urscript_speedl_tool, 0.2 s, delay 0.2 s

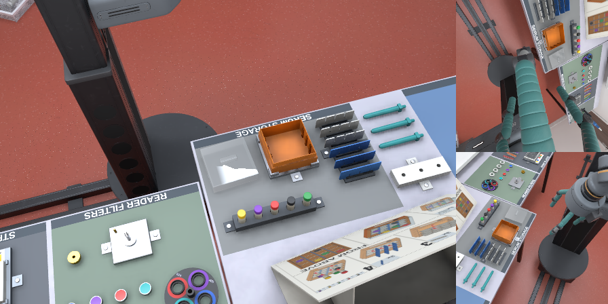R 42 604 827, -4 97 -26, 59 -19 -78, 115. Camera 924, -5 84 54, 100 6 0

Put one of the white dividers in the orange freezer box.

speedl(in_tool([0.130, 0.080, 0.103, -0.14, 0.02, 0.82]), a=5)
rq_move(115)
